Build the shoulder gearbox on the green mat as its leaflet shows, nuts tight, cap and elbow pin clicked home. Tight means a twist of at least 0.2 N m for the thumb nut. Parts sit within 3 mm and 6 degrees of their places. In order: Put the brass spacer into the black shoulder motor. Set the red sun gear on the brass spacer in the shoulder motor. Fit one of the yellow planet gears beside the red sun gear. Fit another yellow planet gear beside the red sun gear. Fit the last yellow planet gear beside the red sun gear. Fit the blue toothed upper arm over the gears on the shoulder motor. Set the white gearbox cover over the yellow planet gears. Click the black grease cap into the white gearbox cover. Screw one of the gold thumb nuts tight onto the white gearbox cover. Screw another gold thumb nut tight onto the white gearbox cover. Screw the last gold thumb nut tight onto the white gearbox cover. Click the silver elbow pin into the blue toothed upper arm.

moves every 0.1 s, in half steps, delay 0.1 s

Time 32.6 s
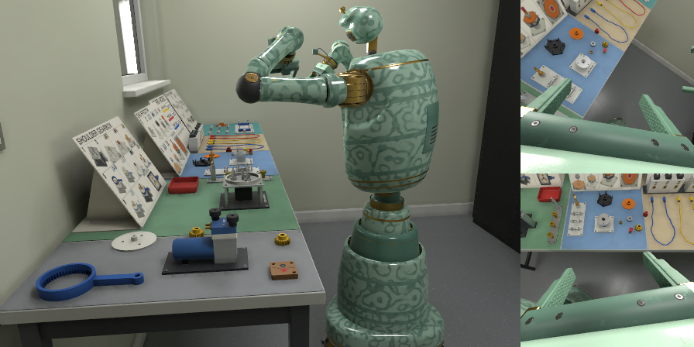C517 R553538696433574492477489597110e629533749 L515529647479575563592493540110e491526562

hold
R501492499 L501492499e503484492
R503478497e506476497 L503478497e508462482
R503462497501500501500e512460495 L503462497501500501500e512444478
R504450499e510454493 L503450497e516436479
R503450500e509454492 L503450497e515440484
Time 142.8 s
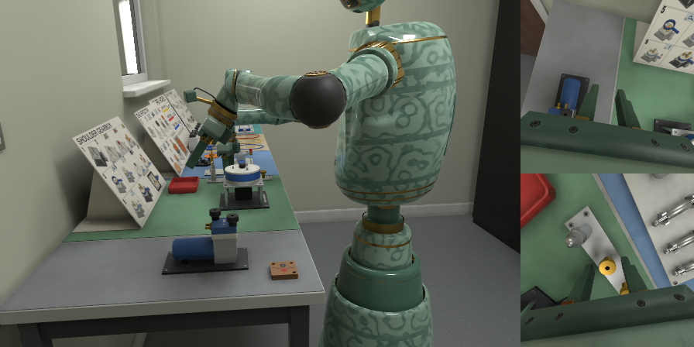C517 R467609615500600499529501596044e536553636 L455564480443582500499500600028e521521417

R500498500500500500468
hold
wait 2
R500476500
R500450497
R503436483500494500500
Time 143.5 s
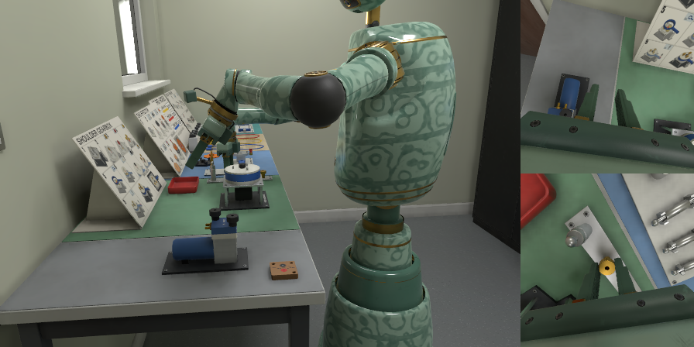C517 R467607615500600499529501596024e536552636 L455564480443582500499500600028e521521417

R505432468500486500500
R507426452501478499500
R511424438501474499500
R512428428499472499500
R513436420499470499500
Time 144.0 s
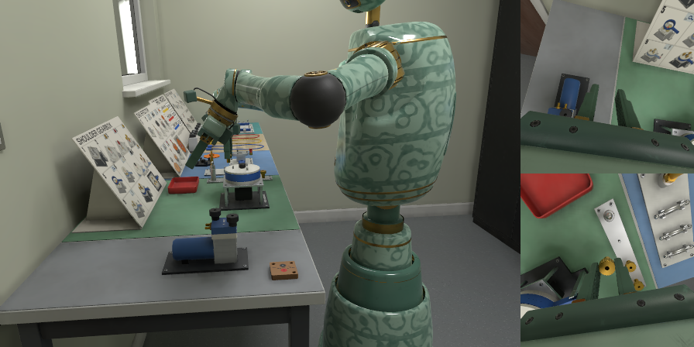C517 R468586603499600500512500599024e530543636 L455564480443582500499500600028e521521417

R513452411500468500500
R515470404500466500500e472490449
R516486400499468499500e475500441
R516494400500470500500e478502438
R516498400500470500500
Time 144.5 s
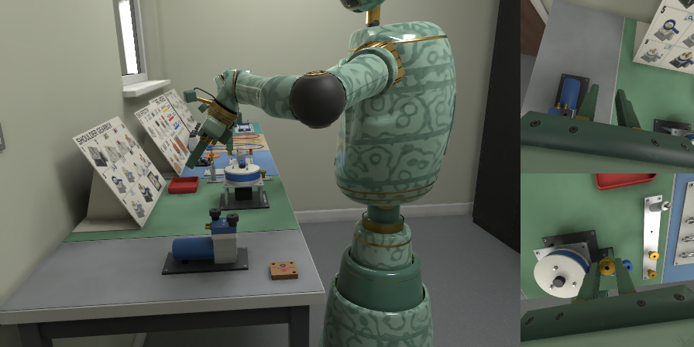C517 R471577580500600500484500599024e524540626 L455564480443582500499500600028e521521417

R517498404500472500500
R514498424499478501500
R510498447499484501500
R505498473
hold
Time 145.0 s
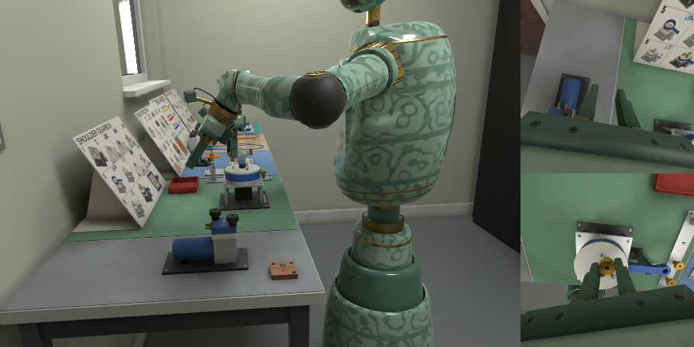C517 R475577557500600500461500592024e519540610 L455564480443582500499500600028e521521417

hold
hold
hold
hold
R500504500499498499500
R500508500
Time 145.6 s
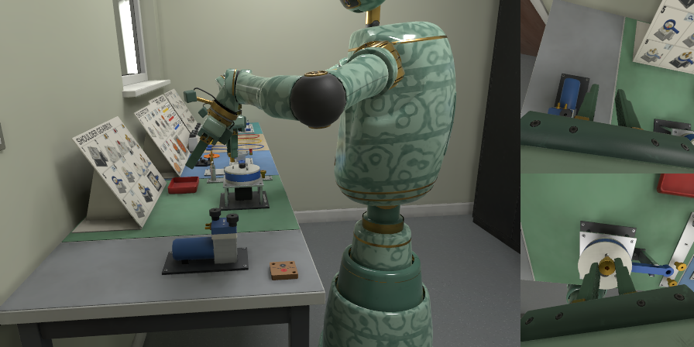C517 R474577557500600499461500592024e519540610 L455564480443582500499500600028e521521417

R503508500
R503508500501500499500
R500508500
R500508500
R500508500
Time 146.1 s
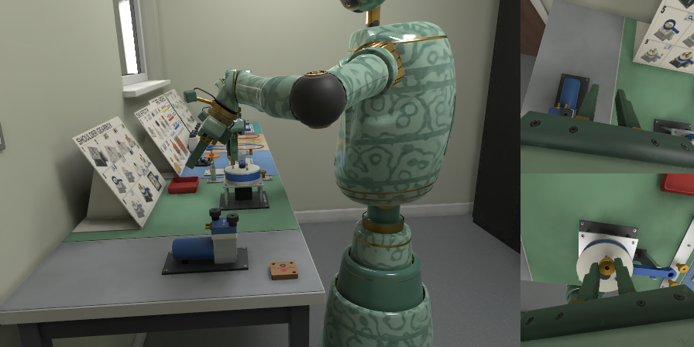C517 R474580557501600500461501592024e520541609 L455564480443582500499500600028e521521417

R501508501
R503508500
R501508499
R500498500
hold
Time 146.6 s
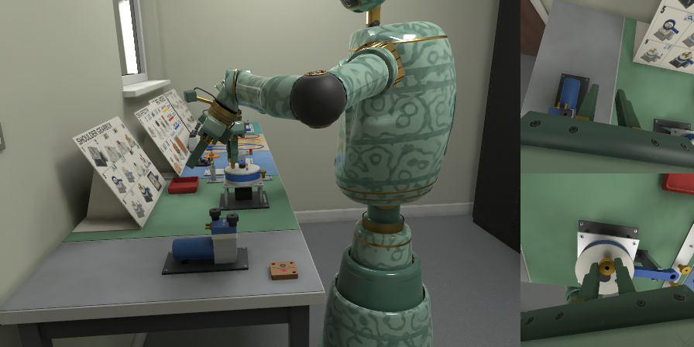C517 R475581557501600500461501592024e520543609 L455564480443582500499500600028e521521417

hold
hold
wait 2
R500498500500544500500
R500500500500590500500
R500500500500604500500
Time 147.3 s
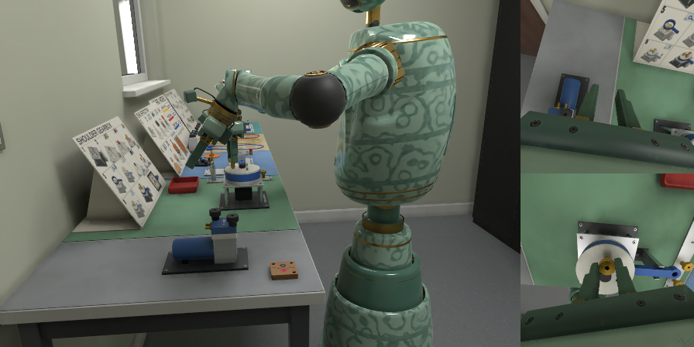C517 R475581557502600499474501596024e520542610 L455564480443582500499500600028e521521417

R500500500501606501500
R499500501501606501500
R499500501500606500500
R499500501500606500500e494484505
R500500503503604500500
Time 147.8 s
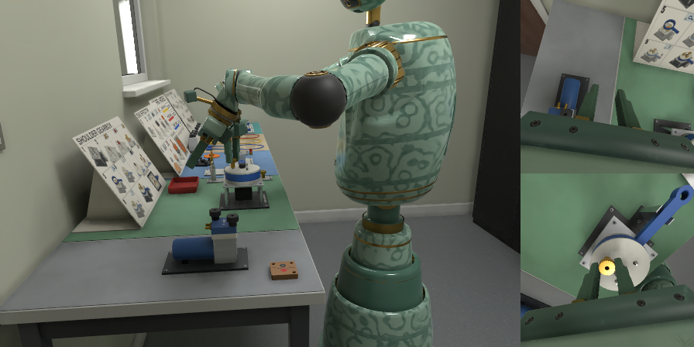C517 R475581556501600499568500574024e518536613 L455564480443582500499500600028e521521417

R500500503503604500500
R500500503500606500500
R500500503500606500500
R500500503501606499500
R501500504501606499500
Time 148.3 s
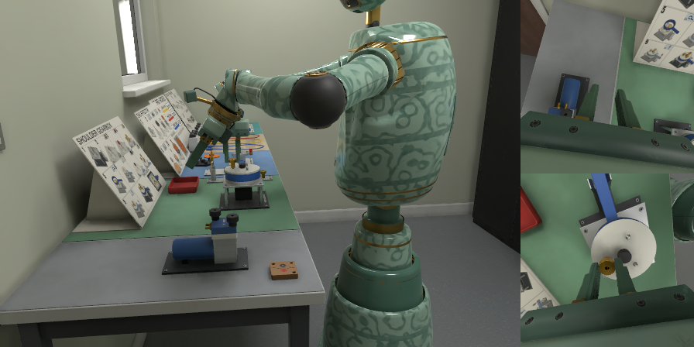C517 R474581556501600499598499482024e517530614 L455564480443582500499500600028e521521417

R501500504503606500500
R501500504503604500500
R501500504501604499500
R501500504501606499500
R501500504503606500500e499478501
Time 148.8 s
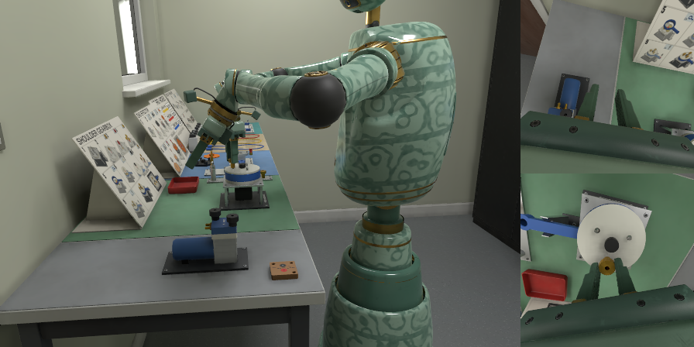C517 R474581556501600499537498407024e515523615 L455564480443582500499500600028e521521417

R501500504503606500500
R501500504503606500500
R501500504503604500500
R501500504503604500500
R501500504503606500500
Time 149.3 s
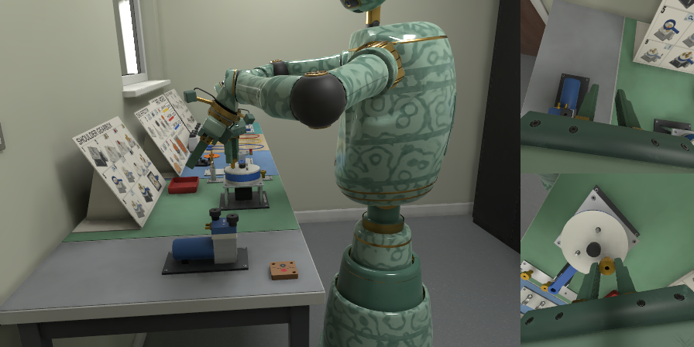C517 R474581556501600498441499420024e515516615 L455564480443582500499500600028e521521417

R501500504503598500500
R501500504503560500500
R501500504501520499511
hold
hold
